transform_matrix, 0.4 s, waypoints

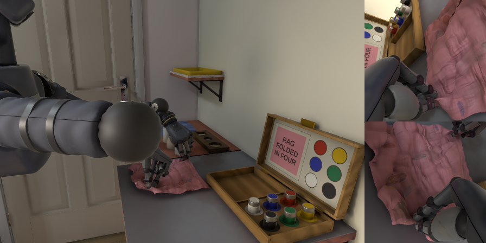R 421 -70 817, -17 -15 -97, 73 64 -23, 0, tips 14 39 126, 25 49 125, 7 51 126, -10 41 58, -21 41 52. L 583 96 821, 31 0 -95, -25 97 -8, 0, tips 14 -40 125, 25 -50 126, 6 -51 125, -10 -43 56, -22 -42 51. Base. Camera 307 -790 1216, 28 92 -26, 96 -29 0
right matrix: -0.658 0.734 -0.168 0.421 0.753 0.641 -0.150 -0.070 -0.003 -0.225 -0.974 0.817; gripper: 0.000; thumb: 0.014 0.039 0.126; index: 0.025 0.049 0.125; middle: 0.007 0.051 0.126; ring: -0.010 0.041 0.058; little: -0.021 0.041 0.052
left matrix: -0.919 -0.245 0.309 0.583 -0.259 0.966 -0.003 0.096 -0.297 -0.083 -0.951 0.821; gripper: 0.000; thumb: 0.014 -0.040 0.125; index: 0.025 -0.050 0.126; middle: 0.006 -0.051 0.125; ring: -0.010 -0.043 0.056; little: -0.022 -0.042 0.051
base: 0.000 0.000 0.000

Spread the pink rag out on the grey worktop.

right matrix: -0.671 0.655 -0.347 0.419 0.741 0.591 -0.318 -0.071 -0.003 -0.471 -0.882 0.837; thumb: 0.016 0.058 0.119; index: 0.022 0.041 0.122; middle: 0.006 0.041 0.121; little: -0.021 0.041 0.051
left matrix: -0.811 -0.216 0.543 0.583 -0.257 0.966 0.001 0.094 -0.525 -0.138 -0.840 0.837; thumb: 0.016 -0.059 0.118; index: 0.022 -0.041 0.123; middle: 0.005 -0.044 0.121; ring: -0.010 -0.042 0.056; little: -0.021 -0.041 0.051
